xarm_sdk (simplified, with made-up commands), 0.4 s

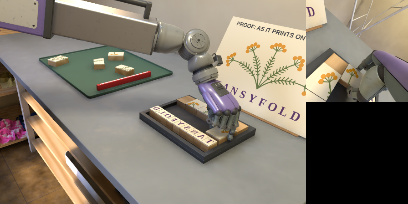R 629 -482 37, 0 0 -100, 2 -100 0, 20, tips 15 19 122, 15 75 123, 7 33 70, -8 28 65, -17 31 56. Base. Camera 99 -868 443, 55 70 -46, 79 -61 2
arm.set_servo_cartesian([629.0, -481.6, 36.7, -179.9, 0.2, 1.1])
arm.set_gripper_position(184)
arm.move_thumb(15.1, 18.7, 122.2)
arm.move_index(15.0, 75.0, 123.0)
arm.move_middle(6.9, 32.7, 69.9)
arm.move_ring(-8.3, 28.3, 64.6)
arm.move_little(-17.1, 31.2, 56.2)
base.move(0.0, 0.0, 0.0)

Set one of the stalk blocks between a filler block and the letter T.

arm.set_servo_cartesian([628.9, -483.0, 36.5, -179.9, 0.2, 1.2])
arm.set_gripper_position(197)
arm.move_thumb(15.0, 17.8, 122.2)
arm.move_index(14.6, 77.1, 123.2)
arm.move_middle(6.9, 32.9, 69.8)
arm.move_ring(-8.8, 28.3, 64.1)
arm.move_little(-16.4, 30.4, 57.2)
base.move(0.0, -0.1, 0.0)
